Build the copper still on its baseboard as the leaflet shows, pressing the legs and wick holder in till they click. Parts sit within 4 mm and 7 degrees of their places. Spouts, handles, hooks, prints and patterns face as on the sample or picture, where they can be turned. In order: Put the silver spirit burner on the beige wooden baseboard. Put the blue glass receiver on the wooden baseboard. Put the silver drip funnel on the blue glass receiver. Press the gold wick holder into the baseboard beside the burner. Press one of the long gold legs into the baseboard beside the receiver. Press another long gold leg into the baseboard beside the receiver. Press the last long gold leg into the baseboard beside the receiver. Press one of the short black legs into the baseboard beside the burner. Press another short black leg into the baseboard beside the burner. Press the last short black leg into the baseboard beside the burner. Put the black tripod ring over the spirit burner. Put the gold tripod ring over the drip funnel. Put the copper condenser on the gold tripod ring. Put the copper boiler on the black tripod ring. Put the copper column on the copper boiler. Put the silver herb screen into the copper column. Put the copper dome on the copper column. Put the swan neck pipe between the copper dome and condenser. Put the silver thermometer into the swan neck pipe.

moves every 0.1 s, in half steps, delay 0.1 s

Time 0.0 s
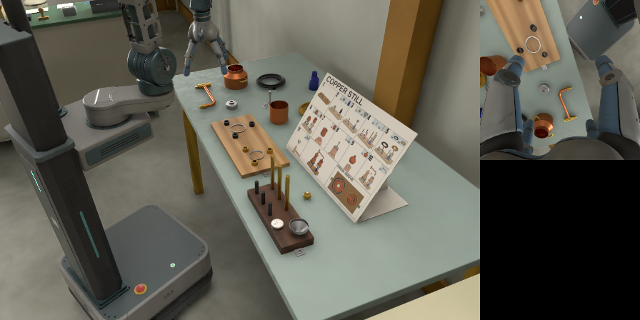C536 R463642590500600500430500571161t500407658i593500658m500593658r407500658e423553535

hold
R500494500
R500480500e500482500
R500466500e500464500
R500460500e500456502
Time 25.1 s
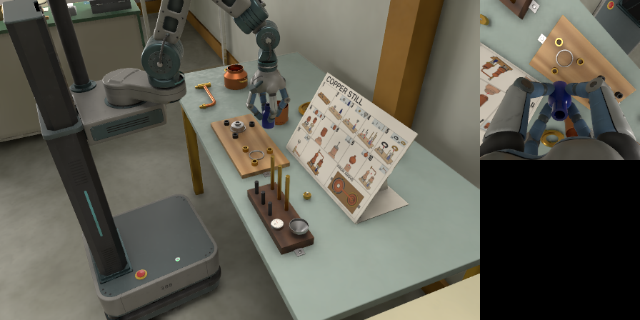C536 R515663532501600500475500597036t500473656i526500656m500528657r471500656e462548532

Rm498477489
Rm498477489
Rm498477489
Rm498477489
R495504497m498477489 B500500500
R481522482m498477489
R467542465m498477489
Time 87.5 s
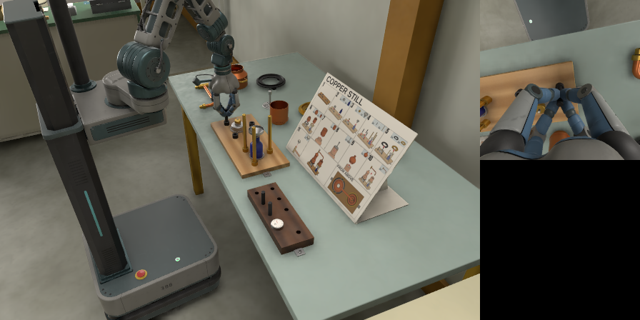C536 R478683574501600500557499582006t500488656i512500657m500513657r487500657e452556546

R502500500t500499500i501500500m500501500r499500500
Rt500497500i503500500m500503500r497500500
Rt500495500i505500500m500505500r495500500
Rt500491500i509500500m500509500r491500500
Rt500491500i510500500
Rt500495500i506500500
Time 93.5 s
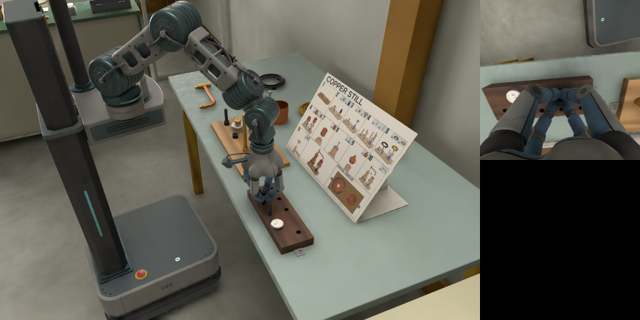C536 R506686460500600500550500586005t500489657i511500657m500513657r487500657e458573483

hold
R500470502
R496442507
R473440533t500520487i470500479m500469478r528500480
R449454560t500519488i472500481m500471480r527500482
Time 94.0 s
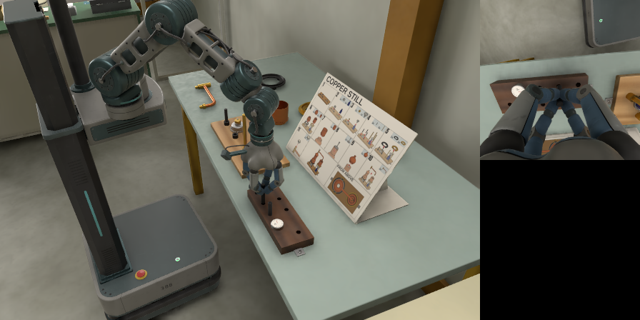C536 R504677463500600500550500586005t500489657i511500657m500513657r487500657e453566486

R436468575500500500500t500521486i469500477m500468476r530500478
R431478581t500524484i465500473m500464473r533500475
R430486583t500526482i462500469m500461469r536500471e440460539
R432486583e439466537
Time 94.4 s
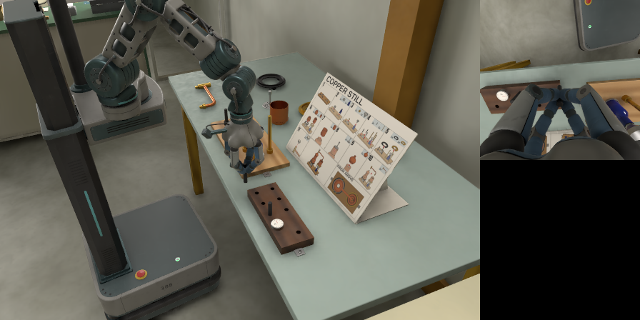C536 R490672479501600499550500586005t500489657i510500657m500512657r487500656e441556495

R432484583
R438484585
R446482591
R455482595
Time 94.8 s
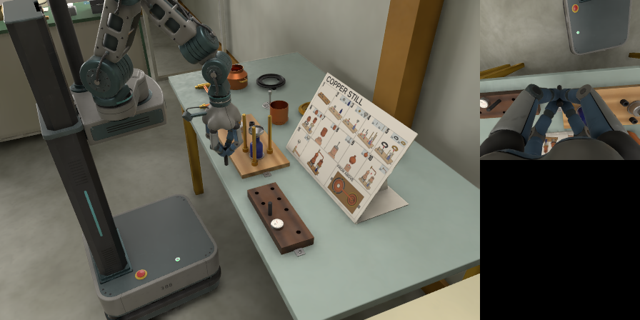C536 R477668498501600499550500586005t500489657i510500657m500512657r487500656e429549503

R469482600
R484482605
R503480604
R517480603
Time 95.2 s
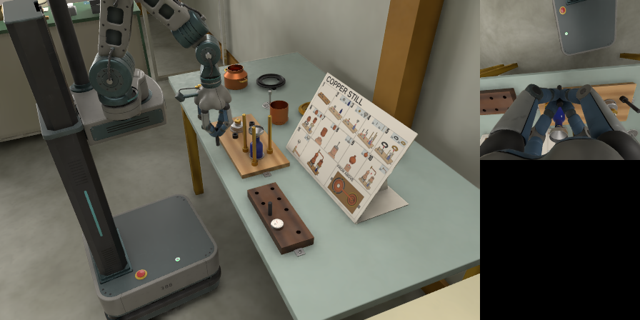C536 R473664519501600499550500586005t500489657i510500657m500512657r487500656e425546511

R531482602
R540484597
R551484593
R559486589e554516543
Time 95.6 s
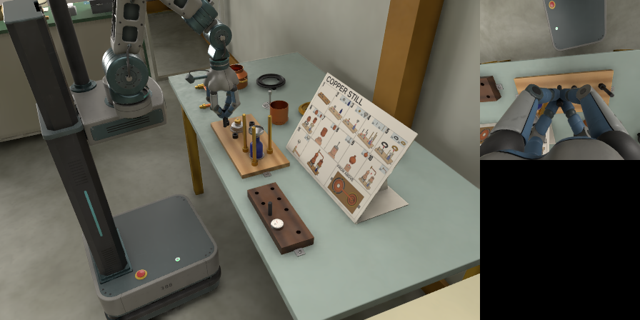C536 R481661540500600500550500586005t500489657i510500657m500512657r487500656e433546518

R562492588e556520544
R560500586
R560514586
R559528580
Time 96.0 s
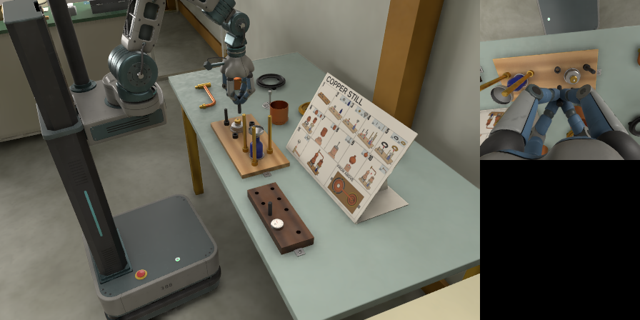C536 R494661559500600500550500586005t500489657i510500657m500512657r487500656e446551529

R546548563
R531562544
R516564525
R506554509
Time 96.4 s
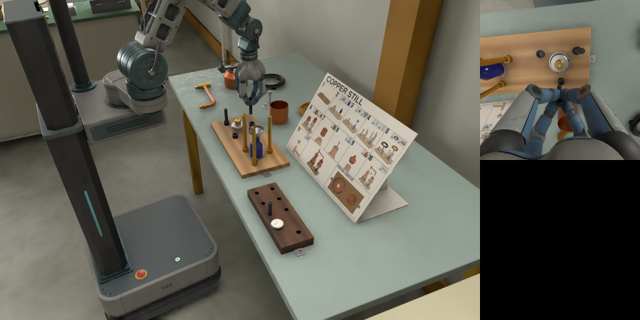C536 R501673569499600500550501586005t500489657i510500657m500512657r487500656e459558539

R502530500
hold
R500500498t500523485i465500473m501464472r534500474
Rt500518489i472500481m501471480r527500481
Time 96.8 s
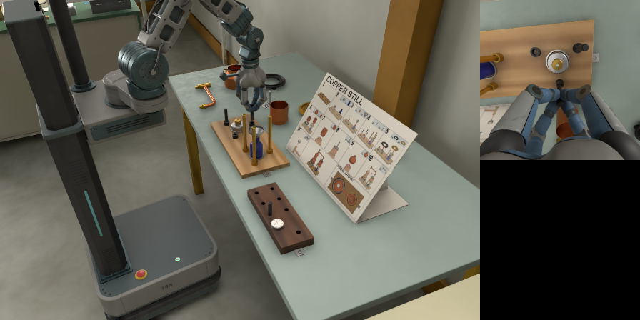C536 R502677569500600500550500586005t500489657i510500657m500512657r487500656e460559541

R500502500m501471480
R498510500m501471480
R498520500501500498500m501471480
R498524500e502514501
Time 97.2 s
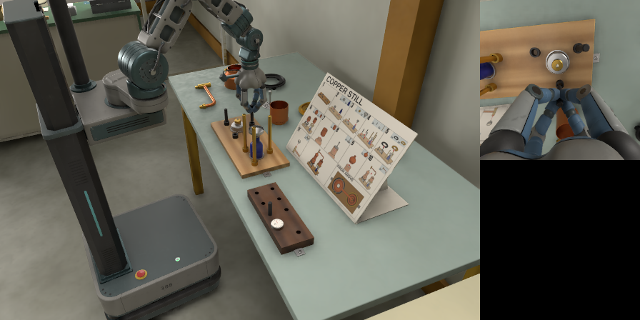C536 R501679570501600500550499586005t500489657i511500657m500513657r487500656e461560541

R500522500
R500520500
R502520500
R500522500
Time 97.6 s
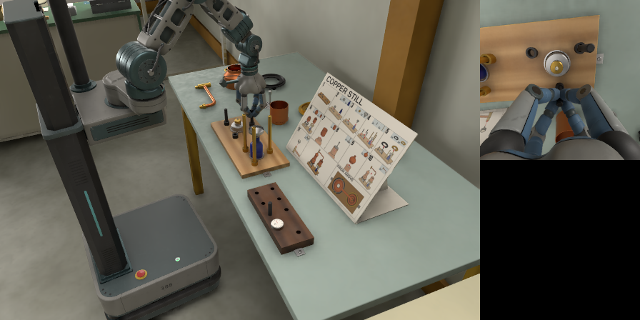C536 R502683570501600501550499586005t500489657i511500657m500512657r487500656e462563542

R500526498t500520487i469500477m501467476r531500478
R500526500t500524484i465500473m500465473r533500475
Rt500526482i462500469m500462470r536500472
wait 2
R500510498
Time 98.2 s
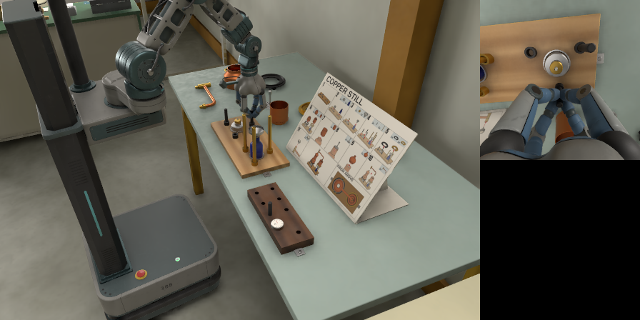C536 R501683570502600501550498586004t500489656i510500656m500512657r487500656e463563542

R500498498
R500496500
hold
Rt500524484i465500473m500464473r534500475
Rt500525483i464500471m500463471r535500473
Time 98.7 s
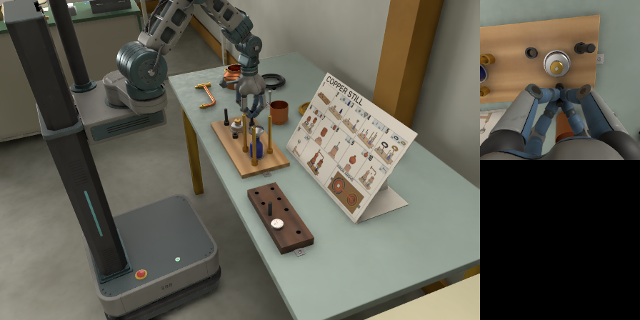C536 R501683570501600501550499586005t500489656i510500657m500512657r487500656e462563542

Rt500520488i470500479m500470479r529500480
R502498500t500507496i489500494m500489494r511500494
R502500500t500499500i501500500m500501500r499500500
Rt500497500i503500500m500503500r497500500
Rt500495500i505500500m500505500r495500500
R500502500t500491500i511500500m500509500r490500500
Rt500491500i512500500r492500501
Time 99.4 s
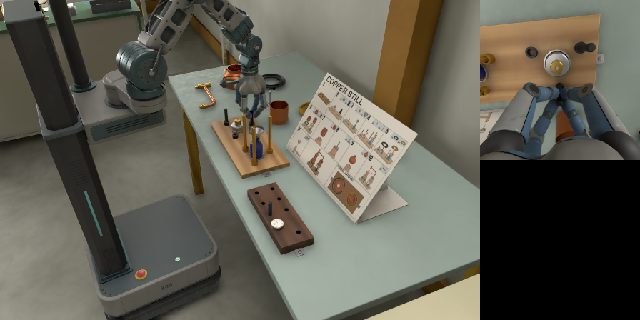C536 R502683570501600501550499586016t500483657i516500657m500518657r481500657e463563542

Rt500494500i507500500m500505500r496500500
Rr500500501
R500494500
R500468500
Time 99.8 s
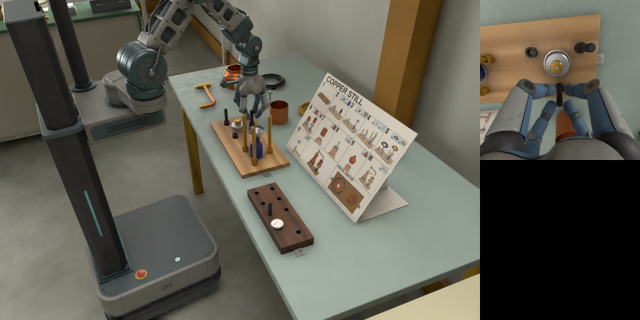C536 R502683570501600501550499586027t500477657i523500657m500522657r477500657e462563542

R500436498
R502410491t500500501
R505400480
R511404460
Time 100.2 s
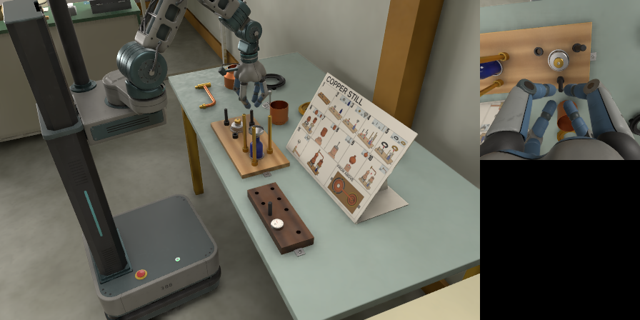C536 R502665568502600501550498586027t500477658i523500657m500522657r478500658e455554536

R518414438499500502500
R525436416
R530460402
R532480393e491504453
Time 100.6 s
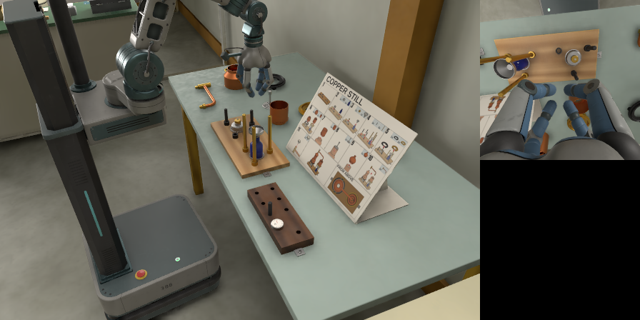C536 R507651551501600501550499586027t500477658i523500657m500522657r478500658e449550525

R529492390
R527500391
R527506391
R523506390
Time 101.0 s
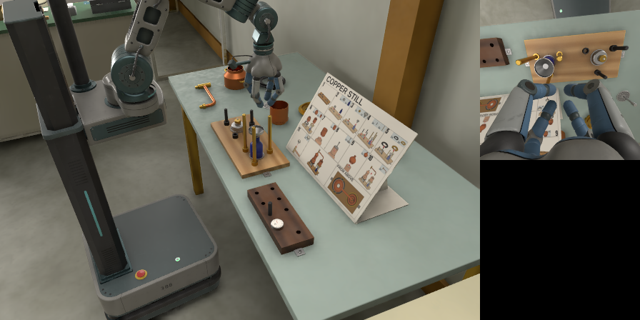C536 R513651528500600501550499587027t500477658i523500657m500522657r478500658e450552516

R516504389
R512506388
R508506389
R504506388
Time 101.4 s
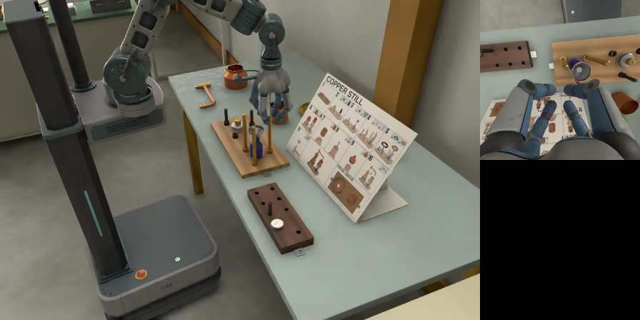C536 R516652504500600501550499587027t500477658i523500657m500522657r478500658e451554507

R497504387e499518453
R493506388e496520451
R490506389e499518453
R490510389e501518452
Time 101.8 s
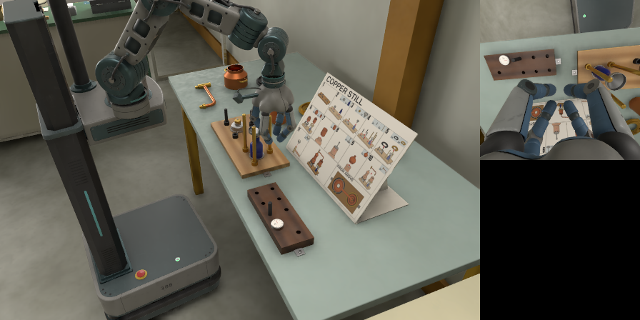C536 R514653480500600501550499587027t500477658i523500657m500522657r478500658e451558497

R488516390e504524450
R487530394e509528451
R486544400e511536450
R491560422e514542455
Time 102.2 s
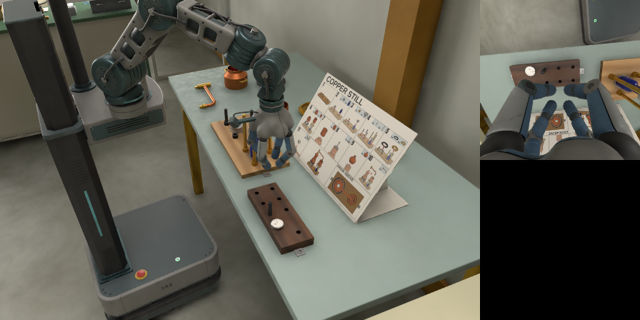C536 R512659457500600501550499587027t500477658i523500657m500522657r478500658e453564486

R492572442
R496570468
R499558486
R500532498
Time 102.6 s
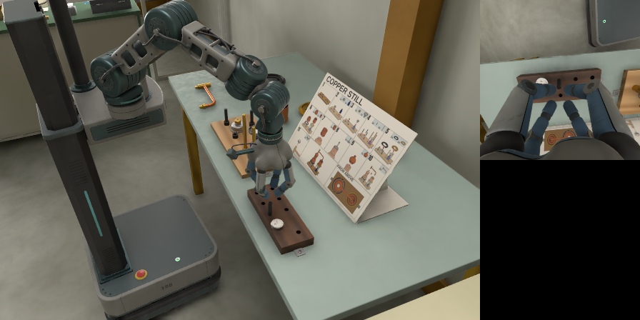C536 R511673448500600501550499587027t500477658i523500657m500522657r478500658e457572480

hold
R500500502
R500500502498500500500
hold
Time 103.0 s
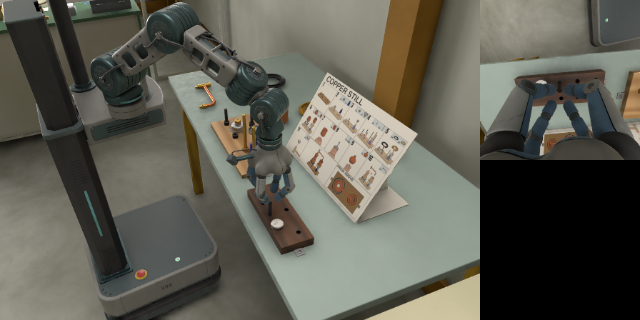C536 R511675448500600500550500586027t500477658i523500657m500522657r478500658e457573480

hold
R500524500
R500550500
R500556500
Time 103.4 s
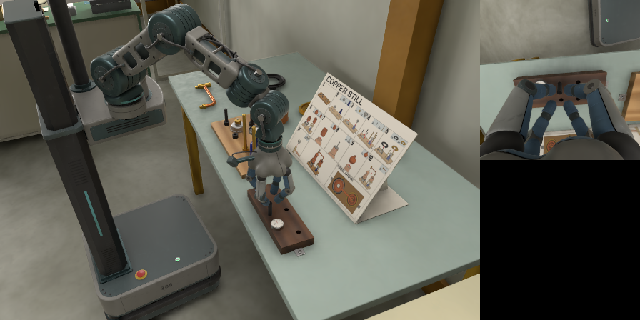C536 R511680449500600500550500587027t500477658i523500657m500522657r478500658e459575479

R500542500
R500522500
hold
hold
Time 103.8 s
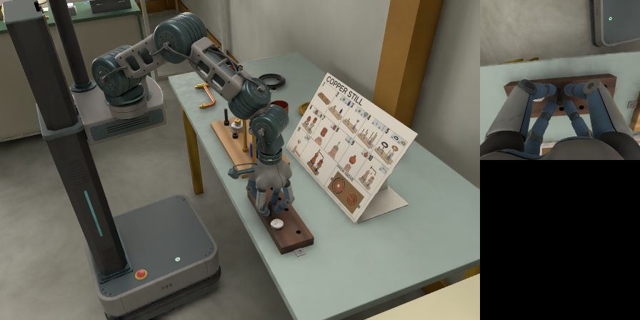C536 R511686448500600500550500587027t500477658i523500657m500522657r478500658e460578478

hold
Rt500496500i504500501m500504501r496500500
hold
Ri503500500m500504500
hold
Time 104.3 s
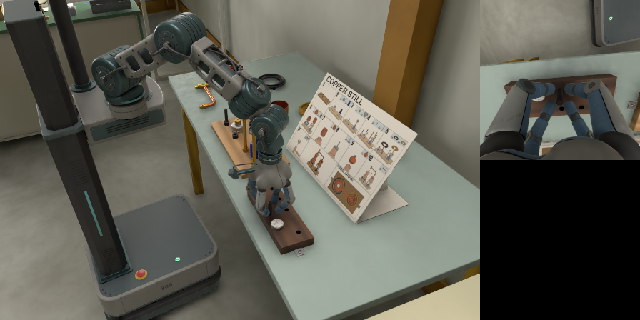C536 R511686448500600500550500587035t500473658i526500657m500526658r474500658e460578478

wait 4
R505500503
R514500505
R517500504
R511500502
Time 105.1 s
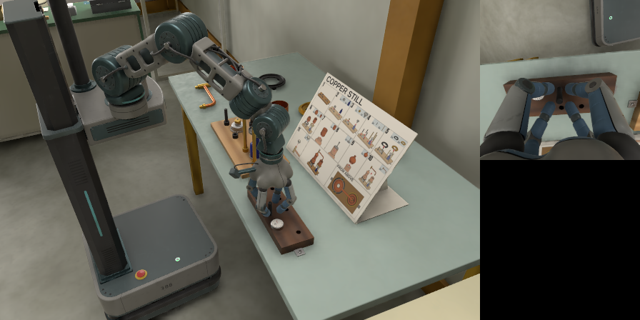C536 R513686449500600500550500587035t500473658i526500657m500527657r474500658e462579479

hold
hold
hold
R498500500
R489500498
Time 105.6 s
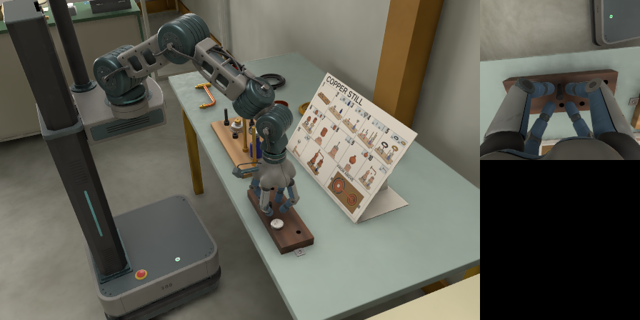C536 R513686449500600500550500587035t500473658i526500657m500527657r474500658e462579479

R481500496
R485500496
hold
hold
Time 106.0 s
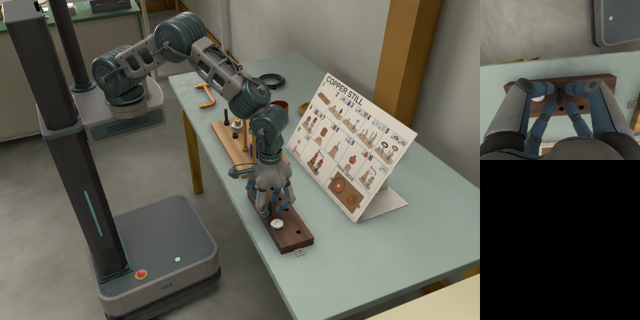C536 R510686448500600500550500587035t500473658i526500657m500527657r474500658e460578478

Rt500506500i496500500m500495500r506500500
hold
Rt500506499i496500500
Rt500506499i495500500m500495500r506500499
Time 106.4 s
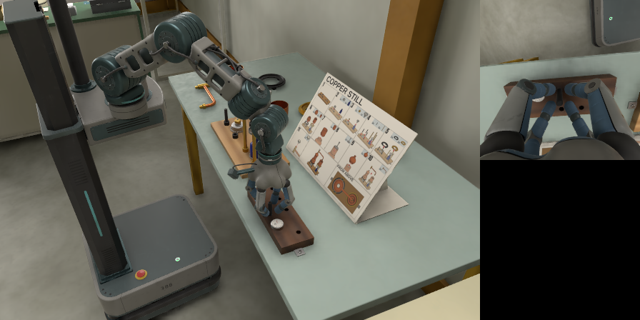C536 R511686449500600500550500587026t500478658i524500657m500523657r478500658e460578478

Rt500506500m500495500r506500500
Ri495500500m500495500
Rt500504500i495500500m500495500r505500500
Rt500505500i495500500m500495500r505500500
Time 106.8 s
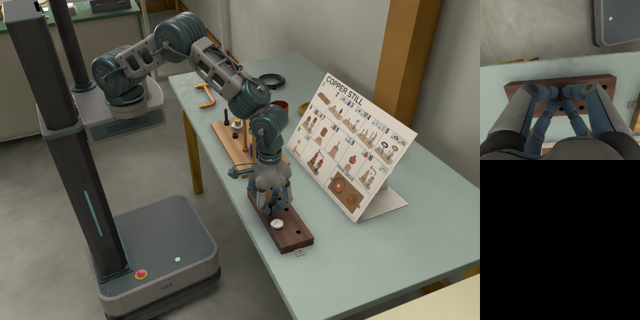C536 R511686449500600500550500587015t500484658i519500657m500518657r484500658e460578478

Rt500505500i495500500m500495500r506500500
Rt500505500i495500500m500495500r506500500
Rt500500499i495500500m500500499r500500499
Rt500511494i485500492m500485492r516500491
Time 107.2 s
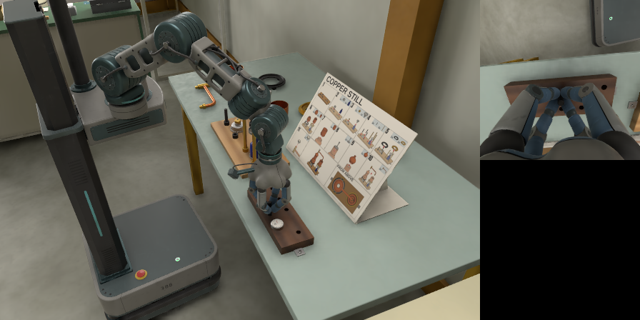C536 R511686448500600500550500587009t500487659i515500658m500515658r487500659e460578478

Rt500521486i471500480m500470479r531500478
Rt500522486i470500477m500468478r534500476
Rt500519488i473500481m500471481r530500479
hold
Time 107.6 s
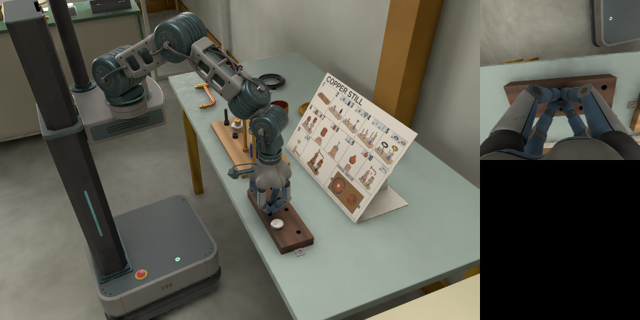C536 R511686448500600500550500587005t500489657i512500657m500513657r488500657e460578478

hold
R499470502
R494442508
R473436533e458452523
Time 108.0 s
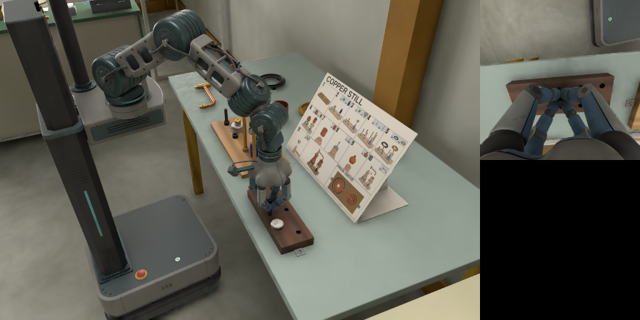C536 R510680449501600499550500587005t500489657i513500657m500513657r488500657e458574480

R451448559t500520488i472500480m500470479r531500478
R438460575t500522486i468500476m500467476r535500474
R435470582t500524484i465500472m500463472r538500470
R436476584t500525482i463500470m500462469r539500467
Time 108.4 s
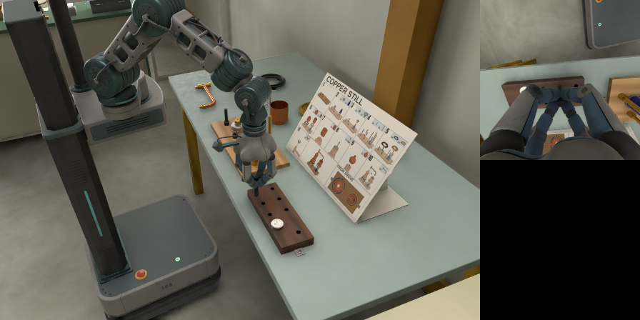C536 R499671464501600499550500587005t500489657i512500657m500513657r489500657e446561488

R434476584r539500468
R439476587t500525483m499462470
R446476591
R453474594
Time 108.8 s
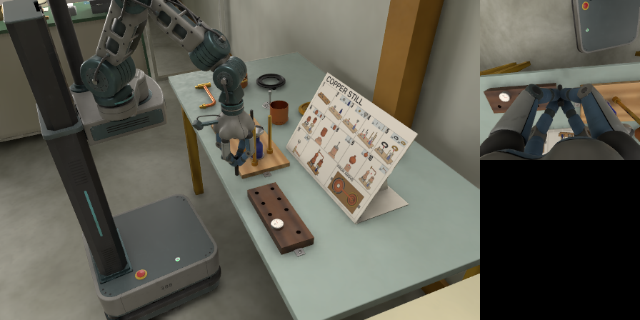C536 R486666482501600499550500586005t500489656i512500657m500513657r489500657e434552498

R462474598
R471474602
R482474605
R493474605
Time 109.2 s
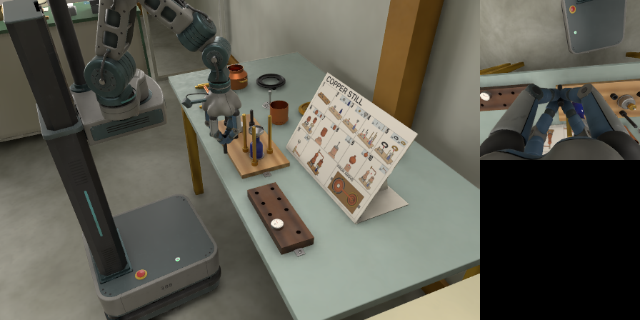C536 R479659506501600499550500586005t500489656i512500657m500513657r489500657e425546506

R503476606
R511476606
R517480605e516502525
R521488604e528508530
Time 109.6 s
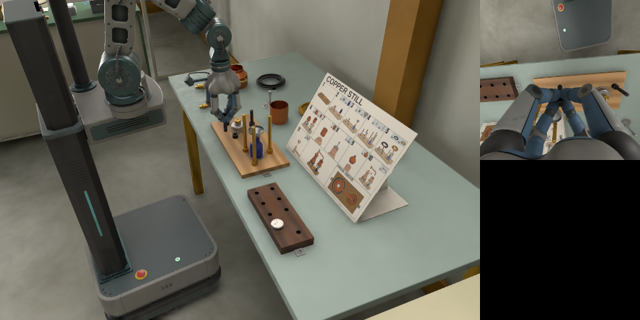C536 R481655526500600499550501586005t500489656i512500657m500513657r489500657e426545512

R521502604
R522528598
R520552584
R514570558
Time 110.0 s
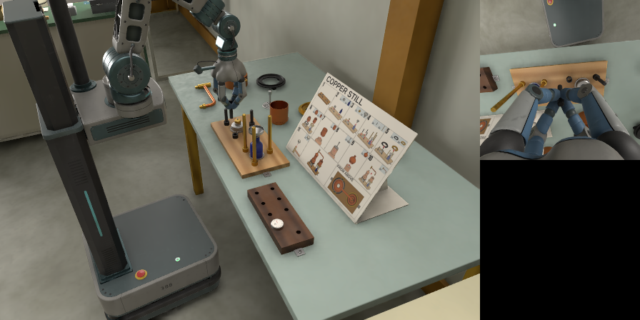C536 R486662548500600499550501586005t500489656i512500657m500513657r489500657e437548521

R507578535
R502572516
R501556504
R501530498
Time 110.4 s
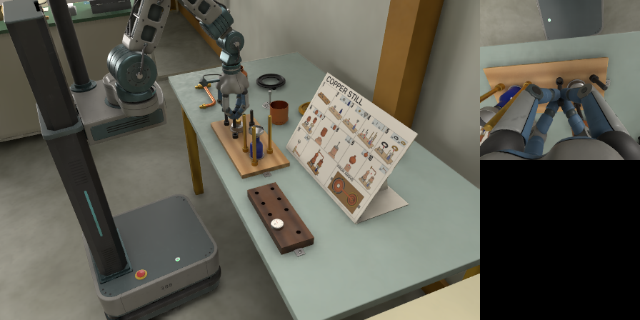C536 R486675551500600499550501587005t500489656i512500657m500513657r489500657e448553529

hold
R500500498t500522486i466500473m499465473r537500471
Rt500517490i473500480m499471480r530500478
R500502500i473500481m499472481r530500479
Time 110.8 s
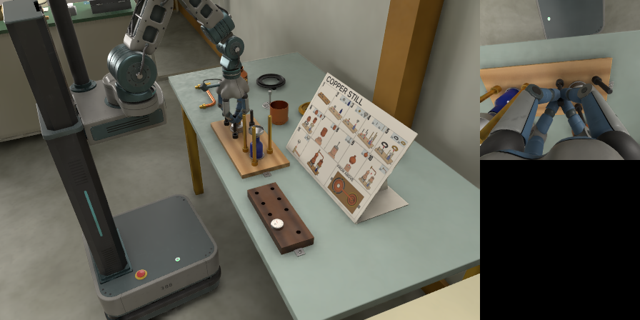C536 R486677551500600500550500587005t500489656i512500657m500513657r489500657e449554529

R500510498502500500500m498472481
R500520498m498472481
R500522498m498472481e509512504
R500522500m498472481e510516506
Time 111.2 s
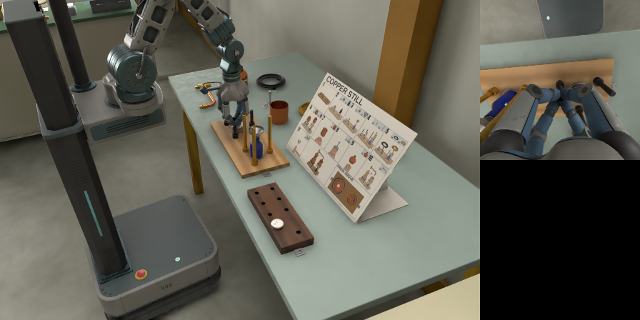C536 R486680551500600501550499587005t500489657i513500657m500513657r489500657e451555530

R500520500m498472481
R500520500m498472481
R500522500m498472481
R500526498t499518489i471500479m498470479r532500477
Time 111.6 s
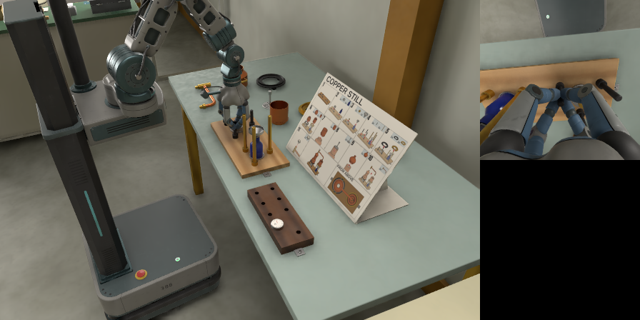C536 R486683551501600501550499586005t500489657i512500656m500513657r489500657e452557531

R500524498t500523485i468500476m500467475r534500474
Rt500525483i465500473m500464472r537500470
Rt500526482i464500471m500462470r538500468
hold
R498520499r538500469
R498510499
R500498498
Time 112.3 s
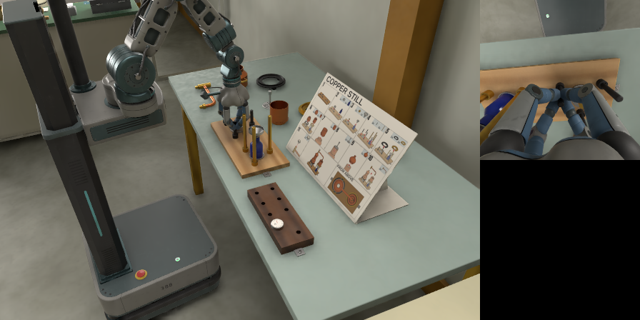C536 R486683551501600501550499586004t500489656i512500656m500513656r489500657e452557531

R500496500
R500496500500500500500t500524484i466500474m500465473r536500472
Rt500521487i469500478m500468477r533500476
Rt500522486i468500477m500467476r534500475
R500498500t500518489i474500482m500473482r528500481
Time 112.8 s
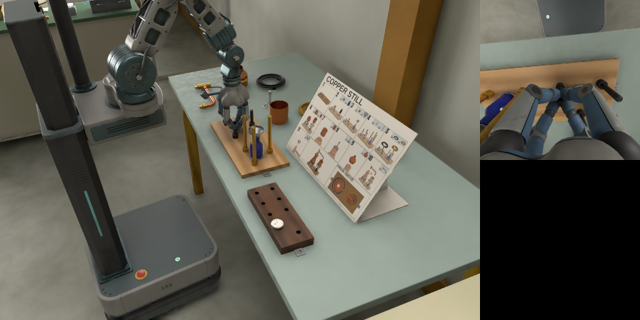C536 R486683551501600501550499587005t500489656i513500656m500513657r489500657e452557531

Rt500507497i490500495m500490495r510500495
R500500500t500499500i501500500m500501500r499500500
Rt500497500i503500500m500503500r497500500
Rt500495499i505500499m500505499r495500499
Rt500491500i509500500m500509500r490500499
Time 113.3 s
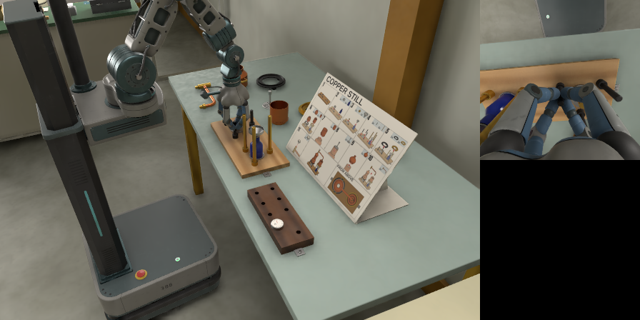C536 R486683550501600501550499587011t500486657i516500657m500516657r486500657e452557531

Rt500491500m500507500
Rt500494501i504500501m500504501r494500500
hold
R500496500t500493501i507500501m500507501r493500501
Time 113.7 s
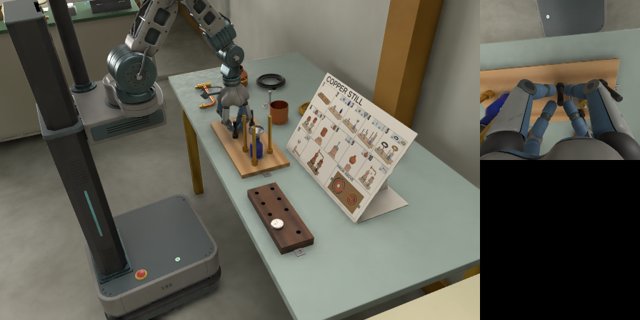C536 R486683551501600501550499587026t500477657i522500657m500522657r478500657e452557531

R500470500t500482500i519500500m500519500r481500500
R501442506t500473500i530500500m500530500r470500500
R509432529t500465500i537500500m500537500r463500500
R520438557500502500500t500461500i540500500m500540500r460500500
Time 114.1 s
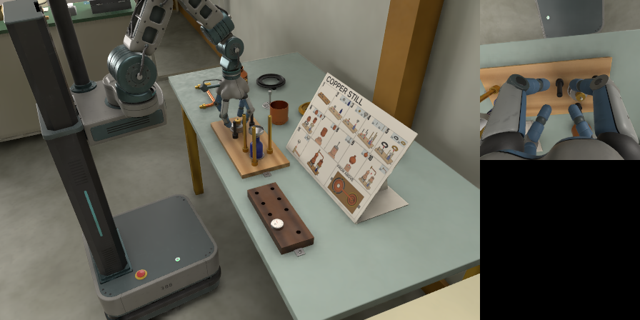C536 R487673553501600501550499586078t500451658i548500658m500548658r452500658e447552528

R531462583t500466500i536500500m500536500r464500500
R534488597t500477499i524500499m500524499
R535504603500502500500
R536510605m500505499
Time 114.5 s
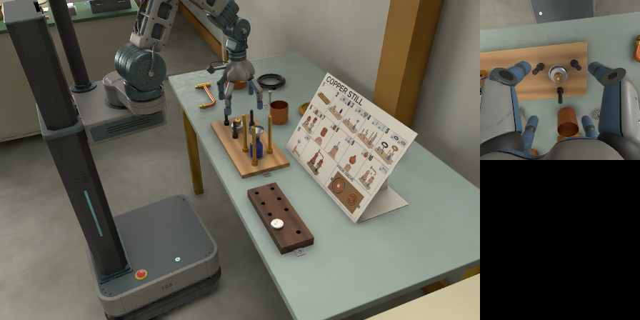C536 R494668572501600501551499586146t500417658i582500658m500582658r418500658e452554538

R535510603500502500500t500499500e543534566
R535512603500502500500e541538568
R535512601500502500500e539536569
R535512603e537538569
